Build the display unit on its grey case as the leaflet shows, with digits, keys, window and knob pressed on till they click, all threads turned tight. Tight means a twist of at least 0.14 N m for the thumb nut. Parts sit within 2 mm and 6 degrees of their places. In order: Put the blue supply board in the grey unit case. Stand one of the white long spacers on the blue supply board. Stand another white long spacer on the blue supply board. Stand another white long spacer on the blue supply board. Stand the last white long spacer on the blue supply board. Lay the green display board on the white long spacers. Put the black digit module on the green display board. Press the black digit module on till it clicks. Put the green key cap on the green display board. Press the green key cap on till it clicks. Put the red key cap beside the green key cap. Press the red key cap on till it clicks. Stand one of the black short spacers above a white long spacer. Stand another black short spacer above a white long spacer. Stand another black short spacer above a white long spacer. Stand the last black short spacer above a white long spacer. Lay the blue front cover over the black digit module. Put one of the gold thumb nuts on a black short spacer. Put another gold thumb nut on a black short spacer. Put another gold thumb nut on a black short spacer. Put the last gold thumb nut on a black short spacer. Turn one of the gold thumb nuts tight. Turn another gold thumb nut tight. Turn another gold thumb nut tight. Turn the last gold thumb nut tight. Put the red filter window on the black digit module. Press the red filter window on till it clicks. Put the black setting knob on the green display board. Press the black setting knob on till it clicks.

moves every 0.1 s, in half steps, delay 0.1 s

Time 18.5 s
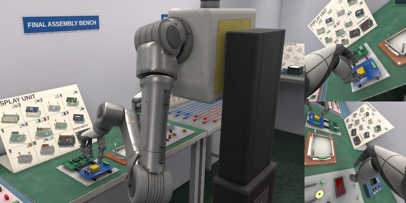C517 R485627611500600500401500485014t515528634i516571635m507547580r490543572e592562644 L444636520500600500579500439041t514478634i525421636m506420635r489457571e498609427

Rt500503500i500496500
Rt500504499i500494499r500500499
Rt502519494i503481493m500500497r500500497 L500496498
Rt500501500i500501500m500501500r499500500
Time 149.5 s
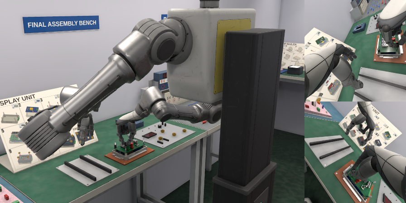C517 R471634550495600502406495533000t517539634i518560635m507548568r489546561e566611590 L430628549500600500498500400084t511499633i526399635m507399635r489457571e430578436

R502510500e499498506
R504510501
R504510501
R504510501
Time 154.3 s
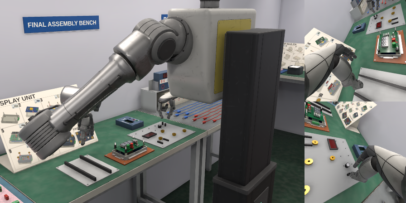C517 R516639649495600499400495494008t516534634i517568636m507547580r489544571e616542644 L430628549500600500498500400084t511499633i526399635m507399635r489457571e430578436

hold
R501500496500500500500
hold
hold
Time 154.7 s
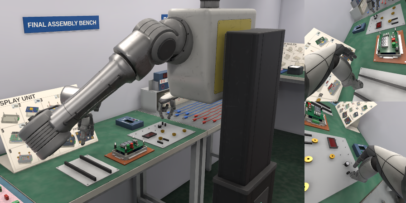C517 R516640650495600499400495494008t516534634i517568636m507547580r489544571e616542644 L430628549500600500498500400084t511499633i526399635m507399635r489457571e430578436

hold
hold
hold
R500498498
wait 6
R499498496
R499498494
hold
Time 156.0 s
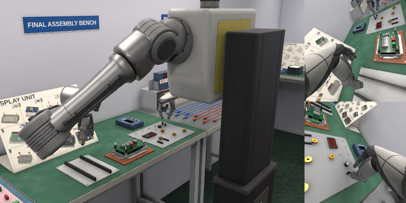C517 R516640649495600499400495494008t516534634i517568636m507547580r489544571e616542644 L430628549500600500498500400084t511499633i526399635m507399635r489457571e430578436

hold
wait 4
R500506498
R500518500
R500530500
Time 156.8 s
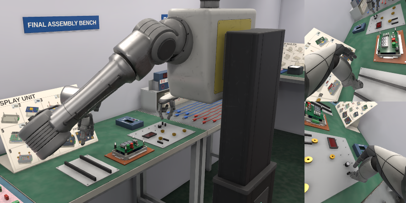C517 R516641649495600499400495494008t516534634i517568636m507547580r489544571e616543644 L430628549500600500498500400084t511499633i526399635m507399635r489457571e430578436

R500536498502500500500
R501534496
R502524498t500501500i500498500
Rt501504500i501495500
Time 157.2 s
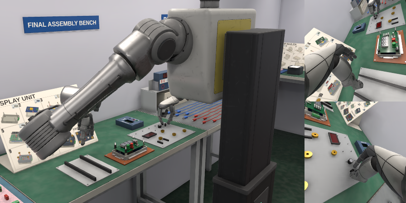C517 R516648649495600500400495494007t516534634i517568636m507547580r489544571e615548643 L430628549500600500498500400084t511499633i526399635m507399635r489457571e430578436

Ri501495500
R500498498t501503500i501494500
Rt500503501
Ri500498500
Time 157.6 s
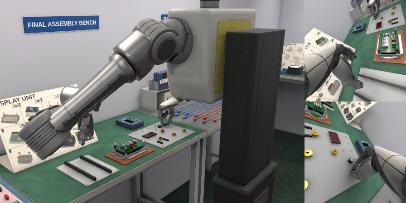C517 R516649649495600500400495494001t516537634i518562636m507547580r489544571e614549643 L430628549500600500498500400084t511499633i526399635m507399635r489457571e430578436

Rt500502499i500496499
Rt501506497i501492497m500500497r500500497
Rt500505497i501493497
Rt500507498i501494498m500500496r500500497
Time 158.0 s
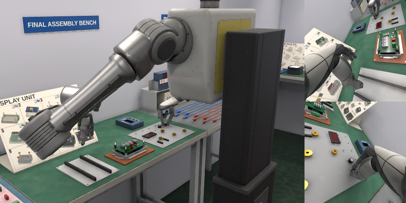C517 R516649649495600500400495494000t516538634i518559635m507547578r489544570e614549643 L430628549500600500498500400084t511499633i526399635m507399635r489457571e430578436

Rt501508498m500500497r500500497
Rt501508498i501494498m500500497r500500497
Rt500508498i501492498m500500497r500500497
R500496498t500508498m500500497r500501497
